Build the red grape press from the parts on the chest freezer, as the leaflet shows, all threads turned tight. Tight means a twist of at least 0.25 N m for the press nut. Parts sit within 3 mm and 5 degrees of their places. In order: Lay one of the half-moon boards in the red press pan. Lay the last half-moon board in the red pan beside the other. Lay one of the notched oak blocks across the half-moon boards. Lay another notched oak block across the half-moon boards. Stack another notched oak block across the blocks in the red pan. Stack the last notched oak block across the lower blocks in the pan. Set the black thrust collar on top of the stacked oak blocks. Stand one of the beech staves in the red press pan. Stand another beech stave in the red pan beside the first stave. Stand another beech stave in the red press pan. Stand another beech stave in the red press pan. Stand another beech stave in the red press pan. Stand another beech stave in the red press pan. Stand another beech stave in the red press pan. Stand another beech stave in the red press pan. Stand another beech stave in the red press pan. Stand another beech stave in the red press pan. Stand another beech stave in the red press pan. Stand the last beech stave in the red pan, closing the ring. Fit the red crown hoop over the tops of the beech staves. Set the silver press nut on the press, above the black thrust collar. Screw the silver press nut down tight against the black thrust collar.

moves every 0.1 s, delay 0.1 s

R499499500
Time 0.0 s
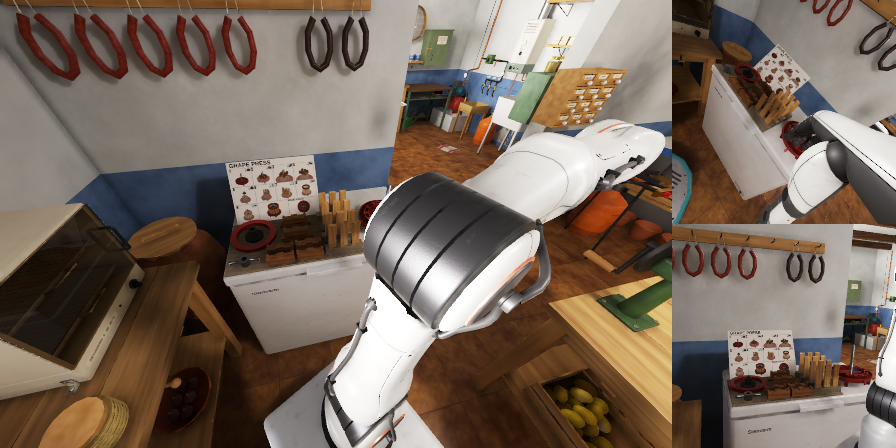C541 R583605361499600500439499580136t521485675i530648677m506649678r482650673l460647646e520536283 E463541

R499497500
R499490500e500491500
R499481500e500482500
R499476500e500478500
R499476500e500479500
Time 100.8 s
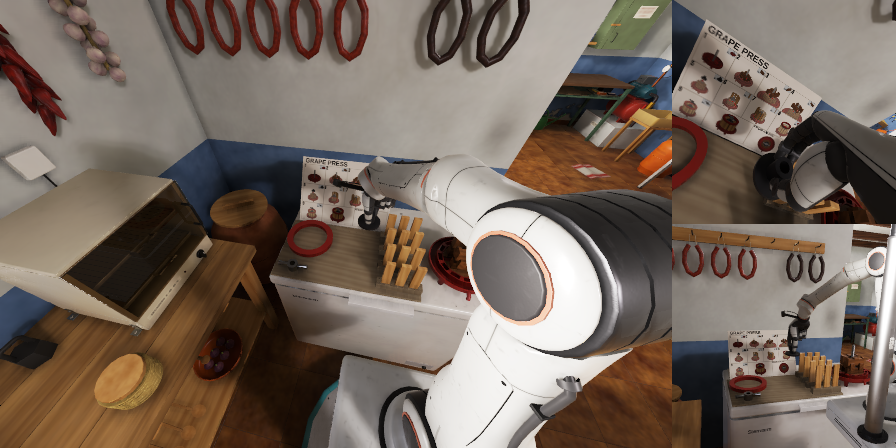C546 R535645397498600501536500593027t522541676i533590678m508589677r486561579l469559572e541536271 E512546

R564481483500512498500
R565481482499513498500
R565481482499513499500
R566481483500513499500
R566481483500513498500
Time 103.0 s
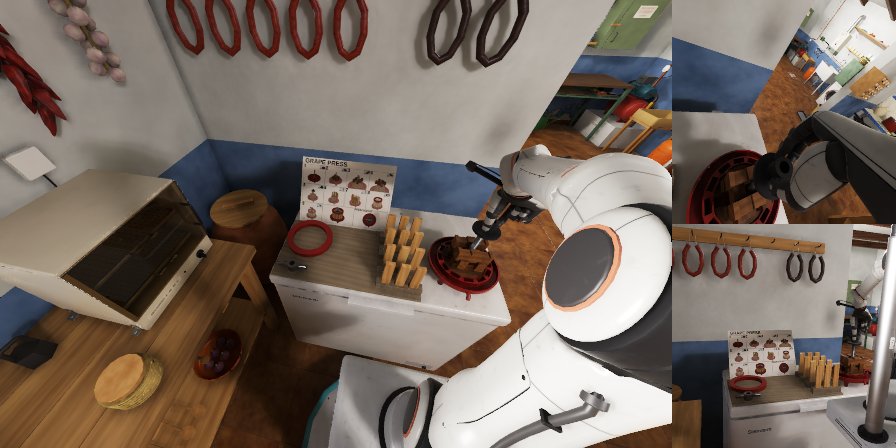C546 R623633374500600500583500555027t522541676i533590678m509589677r486561579l469559572e551535266 E512546

hold
R499498498501500500500t502534488
R496499498
R495499497501500499500
R497499498
hold
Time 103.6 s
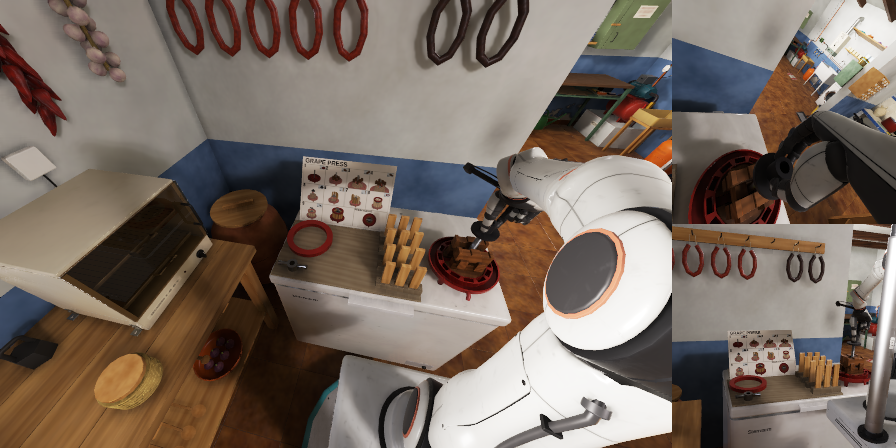C546 R622633374501600501583499555027t521541676i533590678m509589677r486561579l469559572e550535265 E512546

R500499499
R499500499
R499502499
R500503499
R500504499
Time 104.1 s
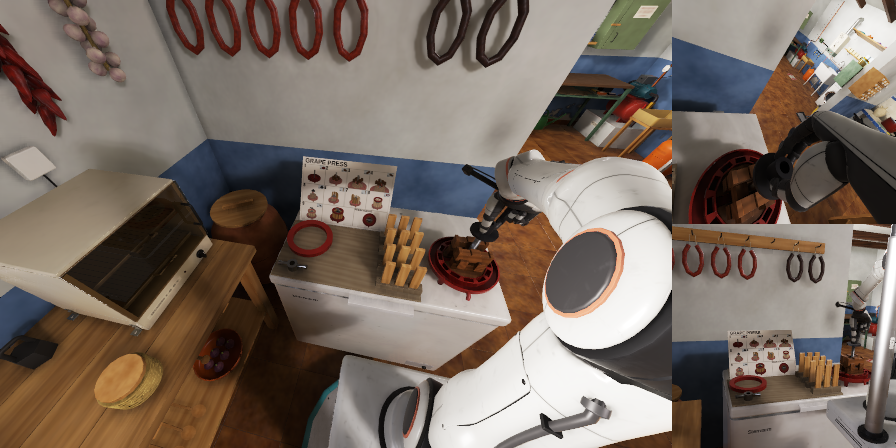C546 R622635374501600501583499555027t521541676i533590678m509589677r486561579l469559572e550535265 E512546

R499503499
R499503499
R499504499
R499504499
R499504498
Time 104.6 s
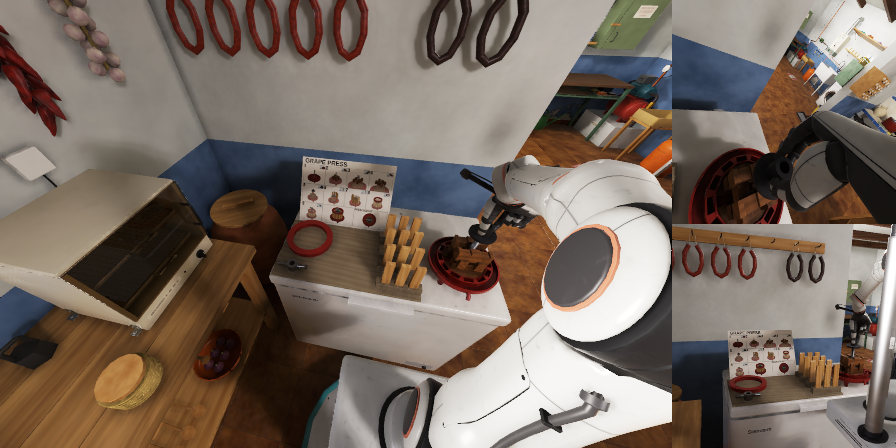C546 R622638374501600501583499555027t521541676i533590678m509589677r486561579l469559572e551535266 E512546

R499504498
R499504499
R499504499
R499503499
R499503498
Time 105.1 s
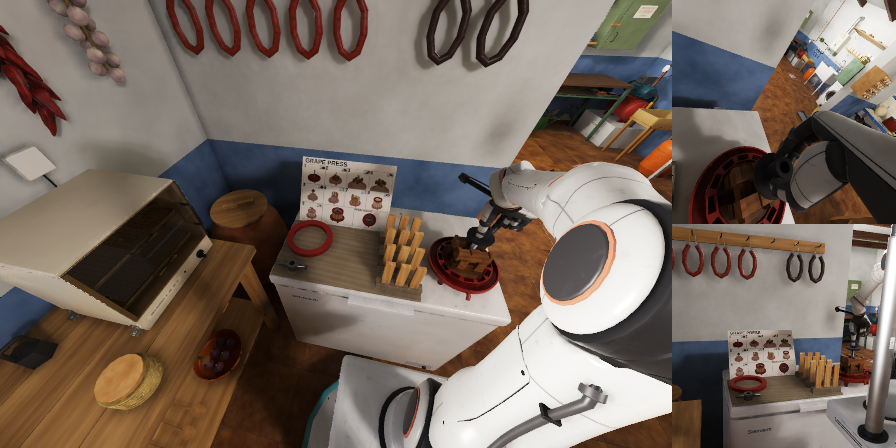C546 R622641374501600501583499555027t521541676i533590678m509589677r486561579l469559572e552536267 E512546

R499504498
R499504499
R499504499
R499503499
R499503499
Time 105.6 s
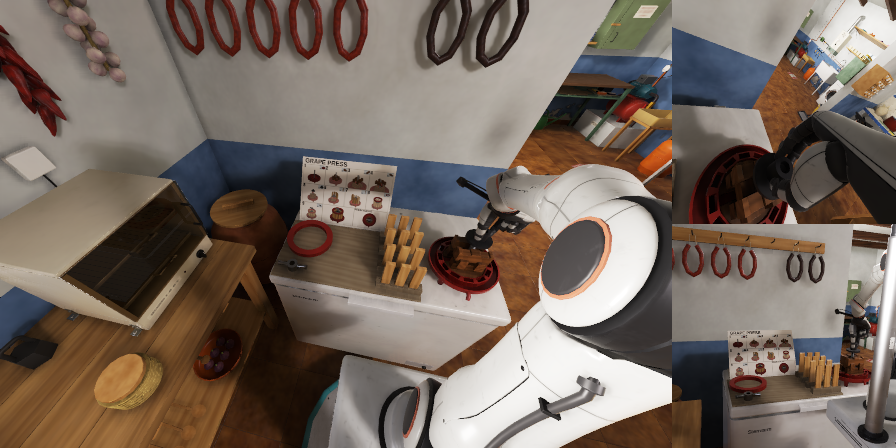C546 R622644374501600501583499555027t521541676i533590678m509589678r486561579l469559572e552536268 E512546

R499503499
R499503499
R499503499
R499504499
R499504499
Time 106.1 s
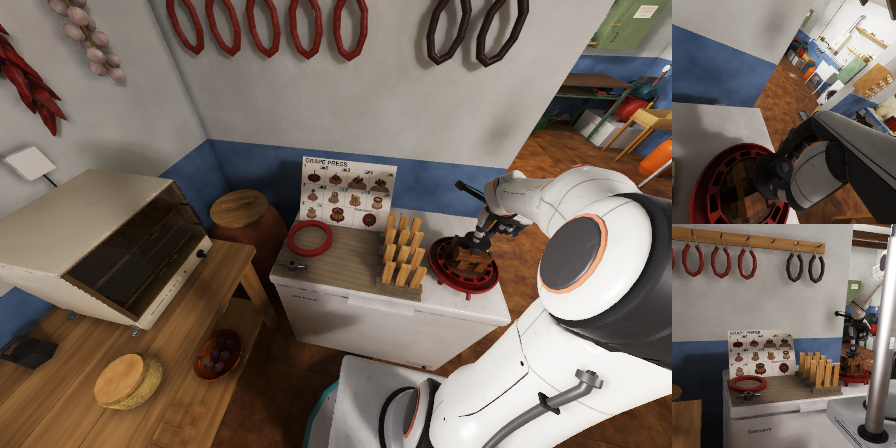C546 R622647374501600501583499555027t521541676i533590678m509589678r486561579l469559572e553536269 E512546

R499503499
R499503499
R499503499
R499504499
R499504499
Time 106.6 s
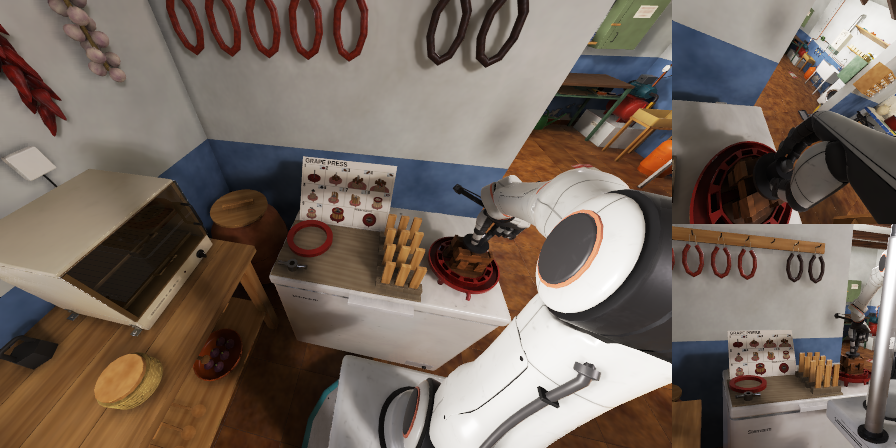C546 R622650374501600501583499555027t521541676i533590678m509589678r486561579l469559572e553537271 E512546

R499503499
R499503499
hold
R499497499
hold
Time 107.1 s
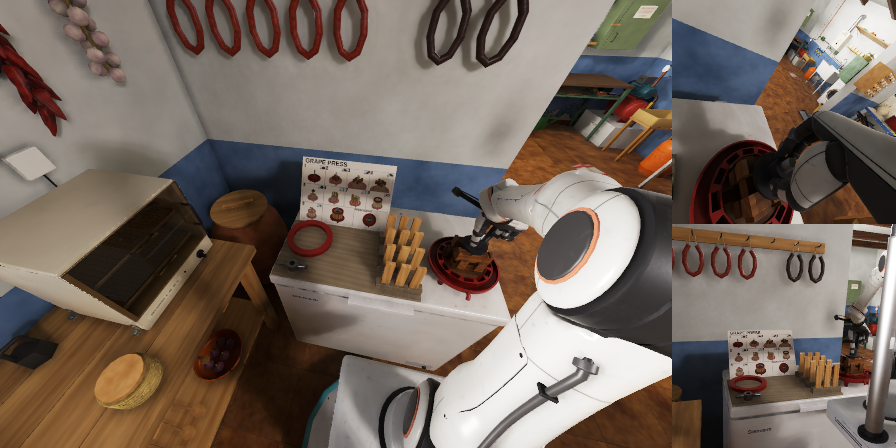C546 R622652374501600501583499555027t521541676i533590678m509589678r486561579l469559572e554537272 E512546

R499498499
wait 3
R499497499t503529491i498484495m500487495
R499498499t501512497i499493498m500494498
Rt500499500i500501500m500501500
Rt500499500
Rt500498500i500502500m500501500
R499497499t500498500i500502500m500501500
R499490499t500496500i499504500m500504500r500500501l500500501
R498481498t500493500i500508500m500510499r500499502l500499502
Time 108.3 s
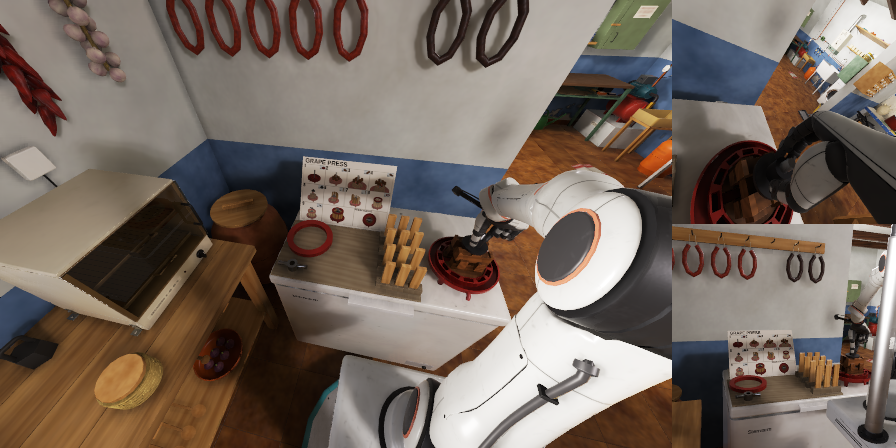C546 R622651374501600501583499555034t521538676i534594678m509593678r486561579l469559572e554537271 E512546

R496468498500498500500m500510499r500497509l501497508
R491458497500496500500i501504500m500506500r500498505l501498505
R479455496500491500500t501499500m500501500r500498509l501498507
R467458495499484500500m500499500r500499507l501499506
R454473494499478501500
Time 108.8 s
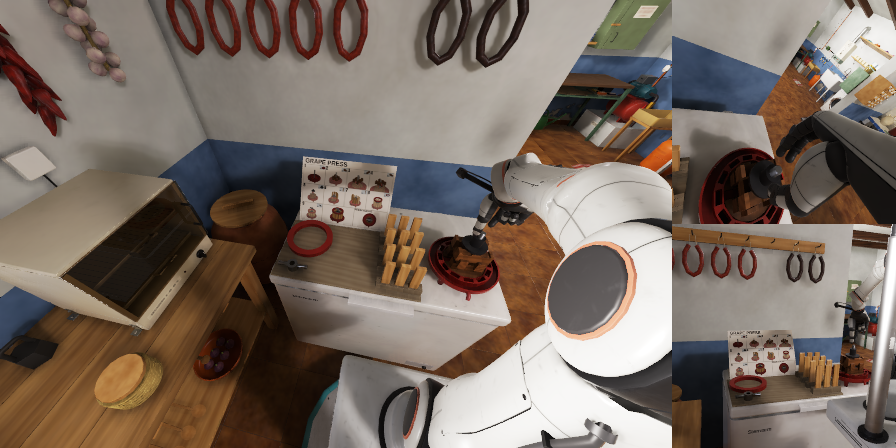C546 R615632373501600502577498564049t521532676i534601678m509602678r486558589l469556580e549535262 E512546

R445489494499475501500
R441504494499473501500
R443514494499473501500l500500501
R448527494499475502500r500499501
R455538495500479502500
